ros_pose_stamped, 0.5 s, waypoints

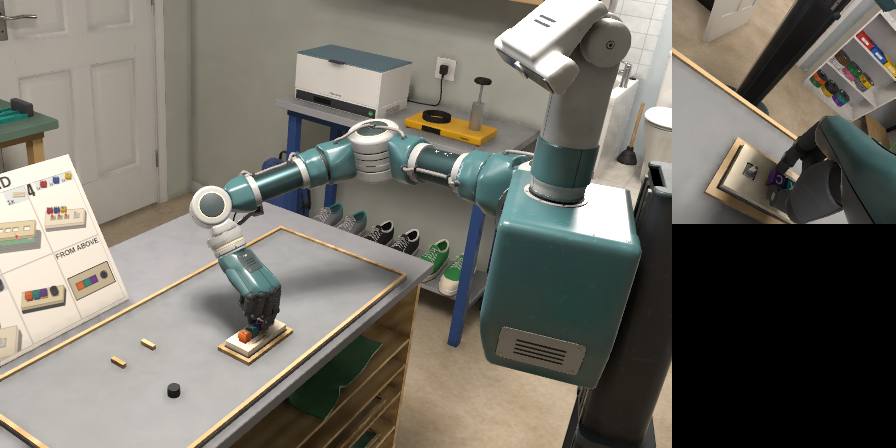R 496 -94 50, -3 3 -100, -96 29 3, 6, tips 16 32 124, 16 60 126, 7 45 63, -10 43 56, -22 42 51. Base. Camera 90 878 762, 25 -87 -43, -95 -31 8
pose: {position: {x: 0.4961, y: -0.0939, z: 0.0503}, orientation: {x: 0.596, y: -0.803, z: -0.019, w: 0.003}}
gripper: {position: 0.0059}
thumb: {thumb_x: 0.0158, thumb_y: 0.0317, thumb_z: 0.1243}
index: {index_x: 0.0161, index_y: 0.0602, index_z: 0.1257}
middle: {middle_x: 0.0067, middle_y: 0.0449, middle_z: 0.0625}
ring: {ring_x: -0.0103, ring_y: 0.0427, ring_z: 0.0555}
little: {little_x: -0.0221, little_y: 0.0424, little_z: 0.0509}
base: {forward: 0.0000, left: 0.0000, turn_left: 0.000}

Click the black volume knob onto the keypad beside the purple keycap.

pose: {position: {x: 0.4980, y: -0.0844, z: 0.0768}, orientation: {x: 0.563, y: -0.822, z: 0.018, w: -0.085}}
gripper: {position: 0.0239}
thumb: {thumb_x: 0.0149, thumb_y: 0.0178, thumb_z: 0.1243}
index: {index_x: 0.0152, index_y: 0.0749, index_z: 0.1257}
middle: {middle_x: 0.0067, middle_y: 0.0439, middle_z: 0.0665}
ring: {ring_x: -0.0103, ring_y: 0.0417, ring_z: 0.0595}
little: {little_x: -0.0221, little_y: 0.0414, little_z: 0.0529}
base: {forward: 0.0000, left: -0.0001, turn_left: 0.000}
